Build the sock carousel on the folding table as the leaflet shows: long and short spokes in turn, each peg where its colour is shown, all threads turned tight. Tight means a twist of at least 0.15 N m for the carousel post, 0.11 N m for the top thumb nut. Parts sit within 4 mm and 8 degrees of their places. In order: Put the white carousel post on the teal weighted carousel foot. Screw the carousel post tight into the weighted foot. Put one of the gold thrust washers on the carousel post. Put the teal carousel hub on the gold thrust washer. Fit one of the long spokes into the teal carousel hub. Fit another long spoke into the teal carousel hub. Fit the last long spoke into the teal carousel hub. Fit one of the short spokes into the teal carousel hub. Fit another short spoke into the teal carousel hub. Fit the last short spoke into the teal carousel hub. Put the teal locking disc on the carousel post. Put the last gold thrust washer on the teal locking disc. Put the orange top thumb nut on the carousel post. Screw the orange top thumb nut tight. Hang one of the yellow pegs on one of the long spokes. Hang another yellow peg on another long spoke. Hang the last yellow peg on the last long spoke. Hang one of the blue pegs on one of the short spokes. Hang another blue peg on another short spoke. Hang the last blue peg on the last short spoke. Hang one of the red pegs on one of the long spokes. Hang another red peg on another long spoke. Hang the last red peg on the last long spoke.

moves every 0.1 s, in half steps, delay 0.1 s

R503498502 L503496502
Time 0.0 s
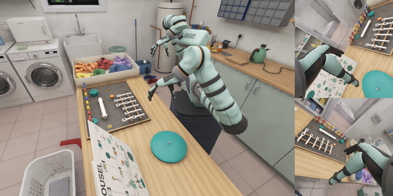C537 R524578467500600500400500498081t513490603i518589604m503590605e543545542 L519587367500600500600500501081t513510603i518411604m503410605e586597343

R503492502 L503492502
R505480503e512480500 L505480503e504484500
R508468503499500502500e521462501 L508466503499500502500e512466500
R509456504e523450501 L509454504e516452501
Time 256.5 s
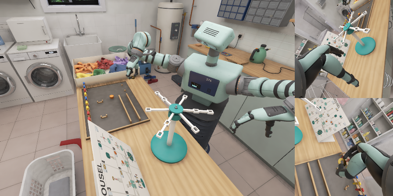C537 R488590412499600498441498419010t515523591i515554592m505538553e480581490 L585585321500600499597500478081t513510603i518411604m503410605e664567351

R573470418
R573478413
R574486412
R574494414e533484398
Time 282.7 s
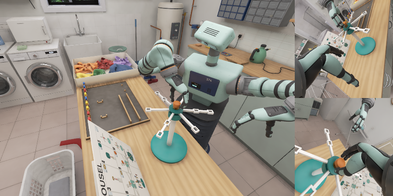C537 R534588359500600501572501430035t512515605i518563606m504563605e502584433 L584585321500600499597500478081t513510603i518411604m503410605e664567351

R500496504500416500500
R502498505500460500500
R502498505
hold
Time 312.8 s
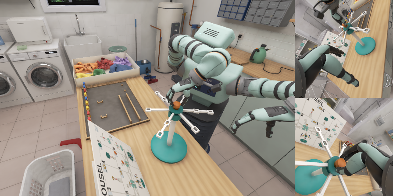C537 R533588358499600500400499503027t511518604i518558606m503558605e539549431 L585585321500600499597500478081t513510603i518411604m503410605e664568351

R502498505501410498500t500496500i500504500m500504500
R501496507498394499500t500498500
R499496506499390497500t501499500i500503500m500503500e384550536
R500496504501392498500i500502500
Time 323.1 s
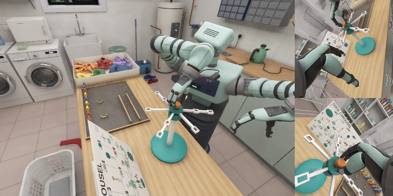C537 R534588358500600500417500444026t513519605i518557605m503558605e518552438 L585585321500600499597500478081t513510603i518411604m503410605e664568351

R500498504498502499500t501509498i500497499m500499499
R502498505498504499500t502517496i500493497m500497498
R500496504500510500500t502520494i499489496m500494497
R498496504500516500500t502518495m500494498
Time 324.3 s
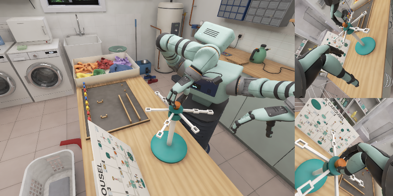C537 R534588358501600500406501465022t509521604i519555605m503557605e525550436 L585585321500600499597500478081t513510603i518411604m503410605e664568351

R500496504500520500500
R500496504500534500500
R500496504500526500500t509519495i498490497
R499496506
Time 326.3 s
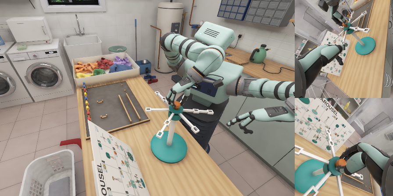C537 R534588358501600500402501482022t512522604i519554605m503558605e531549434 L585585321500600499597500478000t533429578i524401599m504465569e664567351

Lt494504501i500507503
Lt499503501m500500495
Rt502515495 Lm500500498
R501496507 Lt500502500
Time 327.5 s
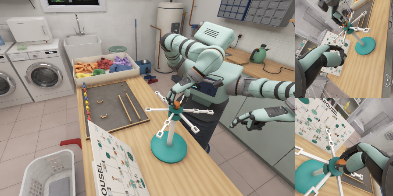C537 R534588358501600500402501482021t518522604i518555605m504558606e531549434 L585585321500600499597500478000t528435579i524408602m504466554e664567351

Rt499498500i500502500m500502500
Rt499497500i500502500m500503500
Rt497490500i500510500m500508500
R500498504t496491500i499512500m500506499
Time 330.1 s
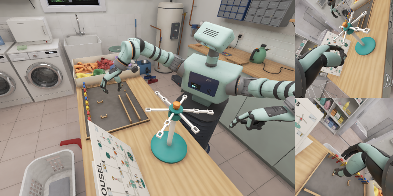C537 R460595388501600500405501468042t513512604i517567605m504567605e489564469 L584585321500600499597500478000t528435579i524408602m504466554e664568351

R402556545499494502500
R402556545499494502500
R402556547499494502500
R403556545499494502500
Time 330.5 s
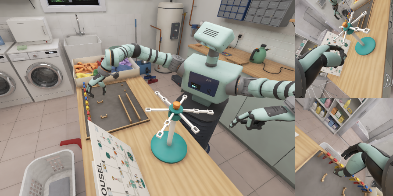C537 R438608397501600501407501463042t513512604i517567605m504567605e483575476 L584585322500600499597500478000t528435579i524408602m504466554e664568351

R410562542499496502500
R421572537499496502500
R444572526
R473560513
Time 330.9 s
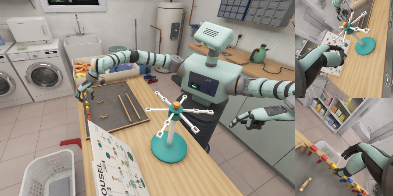C537 R419623406501600501408501460042t513512604i517567605m504567605e480584478 L584585322500600499597500478000t528435579i524408602m504466554e664568351

R491538504e500512496
R501514503498498499500e500506496
Re499502493
R504496502500500500500
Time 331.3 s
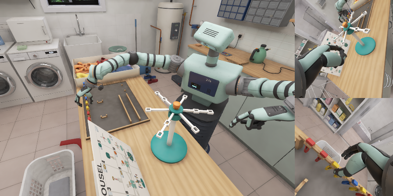C537 R416631407501600500409501459042t513512604i517567605m504567605e479588479 L584585322500600499597500478000t528435579i524408602m504466554e664568351

hold
hold
hold
R503496499
hold
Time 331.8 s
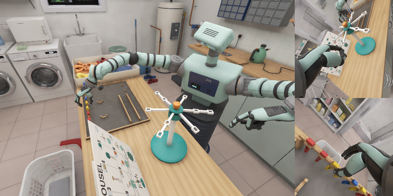C537 R416631406501600500409501459042t513512604i517567605m504567605e479588479 L584585322500600499597500478000t528435579i524408602m504466554e664568351

R504496500
hold
hold
R502500501t500501500
R502512501t500505500i500495500m500496500
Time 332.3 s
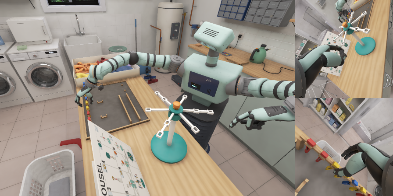C537 R416631406501600500409501459042t513512604i517567605m504567605e479588478 L584585322500600499597500478000t528435579i524408602m504466554e664568351

R503526504499502502500
R503526504t500505500i500495500m500496500
R501518503t500504500i500495500m500496500
R502510501t500504500i500495500m500496500
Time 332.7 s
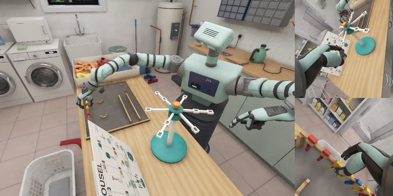C537 R416636406500600500408500460032t513517604i517561605m504562605e479590479 L584585322500600499597500478000t528435579i524408602m504466554e664568351

R504504502t499504500i500495500m500496500
Rt499504500i500495500m500496500
Rt500504500i500495500m500496500
R501496503t500504500i500495500m500496500
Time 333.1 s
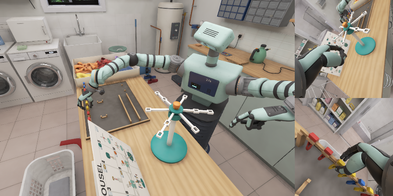C537 R417637406500600500408500460022t513521604i517555605m504557605e479590479 L584585322500600499597500478000t528435579i524408602m504466554e664568351

Rt500504500i500495500m500496500
Rt500504500i500495500m500496500
Rt500504500i500495500m500496500
Rt500504500i500494500m500496500
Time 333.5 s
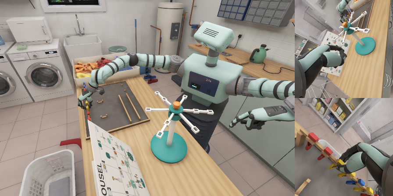C537 R416637406500600500408500460013t513526604i517550606m504553605e479590479 L584585322500600499597500478000t528435579i524408602m504466554e664568351

Rt500505500i500500499m500496500
Rt500499500i500500499m500496500
Rt500502499i500498499m500499500
Rt500506498i500493498
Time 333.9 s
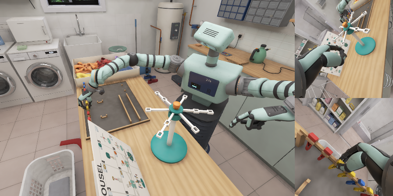C537 R416637406500600500408500460010t513527605i518550606m504549605e479590479 L584585322500600499597500478000t528435579i524408602m504466554e664568351

Rt501511497i500490498m500499499
Rt501513496i499489497m500497498
Ri499490497
hold
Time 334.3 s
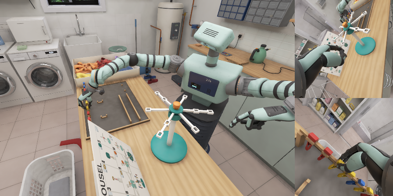C537 R416637406500600500408500460008t513528604i518548606m504550605e479590479 L584585322500600499597500478000t528435579i524408602m504466554e664568351

Rt501511497
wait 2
R504476502
R504454502
R504430502
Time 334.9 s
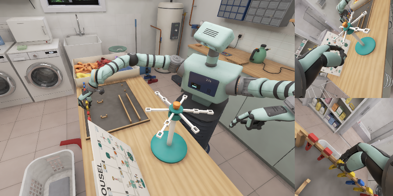C537 R416636406500600500408500460008t513528605i518548606m504549605e479590479 L584585322500600499597500478000t528435579i524408602m504466554e664568351

R503408504
R503394504
R507388499
R530390490498500504500
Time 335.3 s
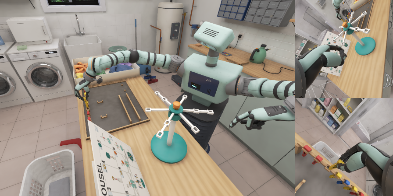C537 R416617406500600500408500460008t512528605i518548606m504549605e480583477 L584585322500600499597500478000t528435579i524408602m504466554e664568351

R555396479499498506500
R580414471498498508500e515458505
R599432463496498509500e513460509
R606442459495498511500e514462503
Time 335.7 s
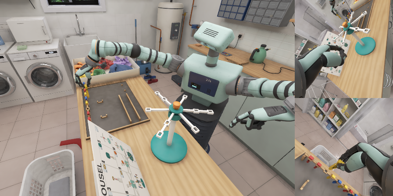C537 R427596402496600498409496459008t512528605i518548606m504549605e483574477 L584585322500600499597500478000t528435579i524408602m504466554e664568351

R607446455495496511500
R609448456496496509500
R609448456496496509500t503512496
R611450457496496509500
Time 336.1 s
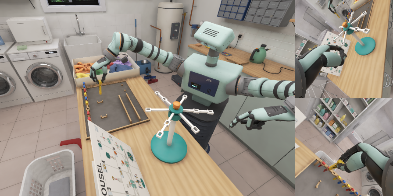C537 R450584393487599494411486457008t512528605i518548606m504549605e486565477 L584585322500600499597500478000t528435579i524408602m504466554e664567351

R612452460496498509500
R614458465496498509500
R618466470496496509500
R623476479496496507500
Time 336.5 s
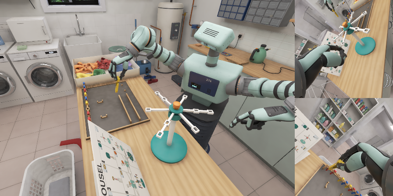C537 R478573383479597489413476456008t513528605i518548606m504549605e494555469 L585585321500600499597500478000t528435579i524408602m504466554e664567351

R623486486496498507500
R625492491496498507500
R624498493497498505500
R623502495497498505500
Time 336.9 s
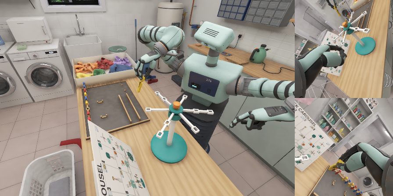C537 R506570380473595486416469455008t513528605i518548606m504549605e505545463 L585585321500600499597500478000t528435579i524408602m504466554e664567351

R615506498497498505500
R580520500
R544530502499498502500
R514522503
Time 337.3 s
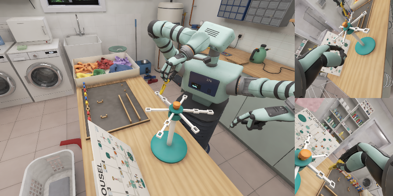C537 R526573379470594484418466455008t513528605i518548606m504549605e515539459 L585585321500600499597500478000t528435579i524408602m504466554e664567351

R501506503
hold
hold
hold
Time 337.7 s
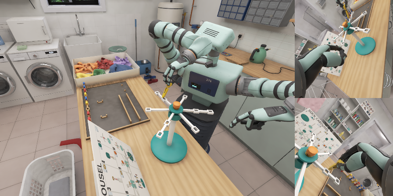C537 R528576379469594483418465455008t513528605i518548606m504549605e516539458 L584585321500600499597500478000t528435579i524408602m504466554e664567351

hold
hold
R497498505
hold
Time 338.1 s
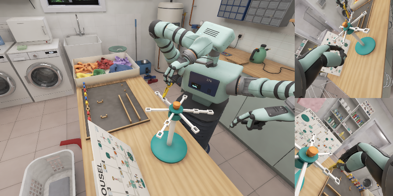C537 R528576379469594483418465455008t513528605i518548606m504549605e516539458 L585585321500600499597500478000t528435579i524408602m504466554e664567351

hold
hold
R502504505493504496500
R502510510489506495500
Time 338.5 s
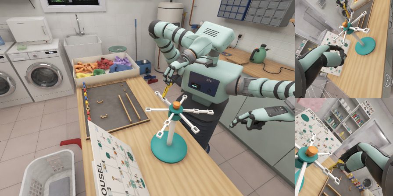C537 R528577379470594482417465456008t513528605i518548606m504549605e516539458 L585585321500600499597500478000t528435579i524408602m504466554e664567351

R505508512492504498500
R509504509496500498500
R504500504504500491500
R495498502509500482500
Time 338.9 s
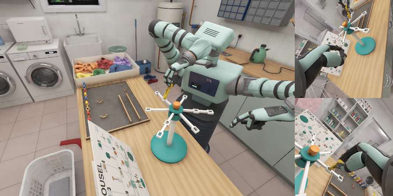C537 R529579380472594479416466458008t513528605i518548606m504549605e516538459 L585585321500600499597500478000t528435579i524408602m504466554e664567351

R484500496513500475500
R477504493515500470500
R478510491515500470500
R479516492513500473500
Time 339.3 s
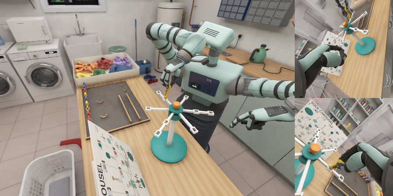C537 R526580379491599490411488456008t513528605i518548606m504549605e512541458 L585585321500600499597500478000t528435579i524408602m504466554e664567351

R488526496508500484500
R496536503
R500540504
R500538504
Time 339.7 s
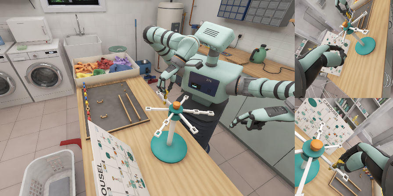C537 R524587378501600496410499456008t513528605i518548606m504549605e508546456 L585585321500600499597500478000t528435579i524408602m504466554e664567351

R500530504
R498518504
R499506502
hold
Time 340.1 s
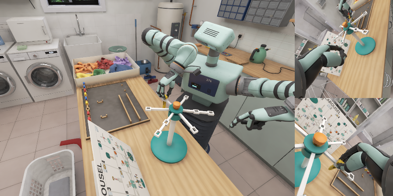C537 R524593378501600496410499456008t513528605i518548606m504549605e506548455 L585585321500600499597500478000t528435579i524408602m504466554e664567351

hold
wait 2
L504492502498498499500
L511486501496496500500
L521480499492494498500
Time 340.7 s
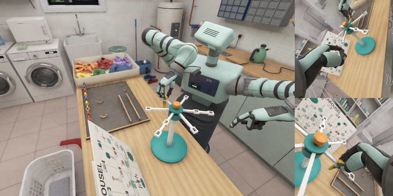C537 R524593378501600496410499456008t513528605i518548606m504549605e506548455 L585585321500600498598499478000t528435579i524408602m504466554e664567351

L529474496490490497500
L536468496487488498500
L544462493485484499500e528486516
L551460492485482499500e534484522
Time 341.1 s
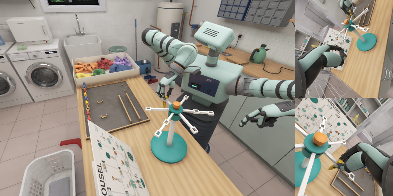C537 R524593378501600496410499456008t513528605i518548606m504549605e506548455 L592579319502599490599496487000t528435579i524408602m504466554e670565354

L558458491484480501500e538490522
L565458490486476502500e542498519
L572460489485474504500e545506518
L574466490486472506500e547514517
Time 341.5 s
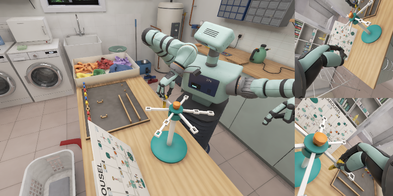C537 R524593378501600496410499456008t513528605i518548606m504549605e506548455 L604571317503598480600497502000t528435579i524408602m504466554e678564358

L574472490487472507500e546524514
L570478490488472510500e543530508
L564486489491474513500
L555494489495476515500
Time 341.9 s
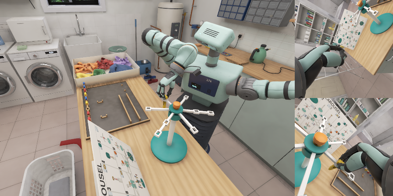C537 R524593378501600496410499456008t513528605i518548606m504549605e506548455 L622565313502595470597506525000t528435579i524408602m504466554e691573361

L541502489496478516500e520554488
R498498504 L523506489498482517500e505562476
L504514487502486519500e492562467
L489524481511492519500e476560459
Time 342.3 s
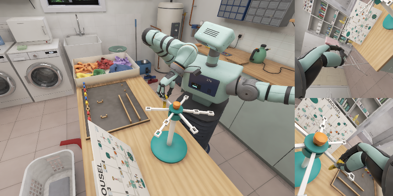C537 R524593378501600496410499456007t513528605i518548606m504549605e506548455 L630566311495594468591518538000t528435579i524408602m504466554e694582359

L472534475520502514500e459556453
Re496508496 L454548472529512510500e443546449
L432554475534520504500e426538447
L412554483535528497500e412528449
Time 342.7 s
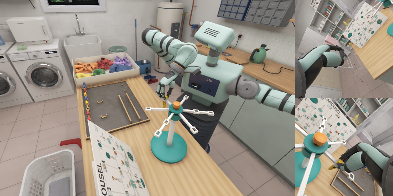C537 R524593378501600495410499456007t513528605i518548606m504549605e506549455 L624575305484597482588522541000t528435579i524408602m504466554e686594349

L398542498530532493500e403510453
L390528514523534489500e396496461
L387514528517534484500e394482471
L389500538511534483500e395466481
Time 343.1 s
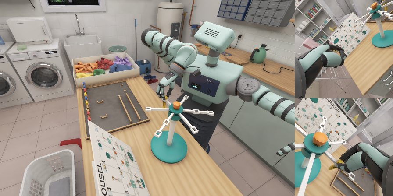C537 R524594377501600496410499456008t513528605i518548606m504549605e506549455 L602586303489599509597509523000t528435579i524408602m504466554e665597338

L398492543503532481500e402458491
L410484545496528480500e406454500
L423478546492524480500e418450508
L435472545489522481500e428446515
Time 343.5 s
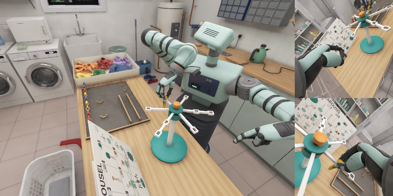C537 R524594378501600496410499456008t513528605i518548606m504549605e506549455 L580585311508599515600492499000t528435579i524408602m504466554e644587336

L445472542488518483500e435452519
Re500502496 L455470536485516486500e445454521
L467474530486514488500e458460521
L476478526487510489500
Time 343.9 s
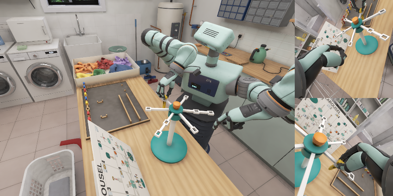C537 R524593378501600496410499456008t513528605i518548606m504549605e506549455 L567580319523597504596477486000t528435579i524408602m504466554e630575339

L484480519488506492500
L491486513494504495500
L496490509496502498500
L498494504498500499500
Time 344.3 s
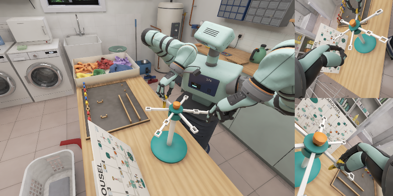C537 R524594378501600496410499456008t513528605i518548606m504549605e506548455 L563576323530595495593469482000t528435579i524408602m504466554e624569343

L501496503
hold
hold
hold
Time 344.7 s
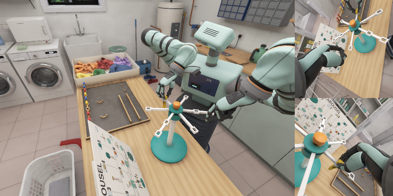C537 R524593378501600496410499456008t513528605i518548606m504549605e506548455 L563576323530595494593469482000t528435579i524408602m504466554e624569343

hold
L502494505
L503494508
hold
hold
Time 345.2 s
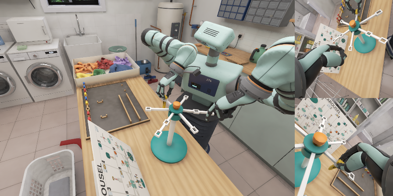C537 R524593378501600496410499456008t513528605i518548606m504549605e506548455 L563575323530595494593469482000t528435579i524408602m504466554e624569343

L501496503
hold
Rt501506498i500495498m500499499 L498504517
Rt501500500i500499500m500499500 L494514539
R500480504t500499500i500501500m500501500 L489524562
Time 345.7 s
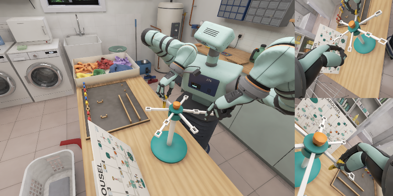C537 R524594378501600496410499456009t513527605i518548606m504550605e506548455 L562577327530595494593469482000t528435579i524408602m504466554e626570342

R498448504t500499500i500502500m500502500 L486534582500502500500
R470440507t500498500i500502500m500503500 L489534597
R421456514t500498500i500503500m500503500 L495526603
R387478519502502501500t500493499i500510499m500508500 L501526601
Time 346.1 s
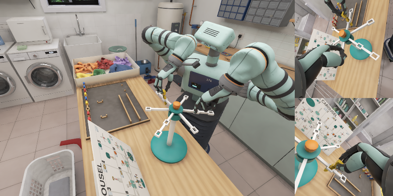C537 R516583379501600496410499456014t513525605i518551606m504552605e504547459 L560584346530595493593469482000t528435579i524408602m504466554e629574340

R373496521t500488499i500514499m500513500 L507528593
R372508523t500488500i500514499m500513500 L511534566
R377516530501502503500e452552534 L510540530
R385526538 L506534501
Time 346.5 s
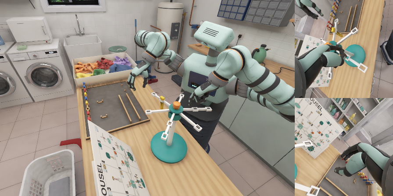C537 R488585383501600497410500457040t513513604i518566605m504566605e493557467 L561593360530595493593469482000t528435579i524408602m504466554e631577339

R388536545502502501500 L507516486
R392542551 L508500475
R396546555 L505496467
R396548555 L499496462
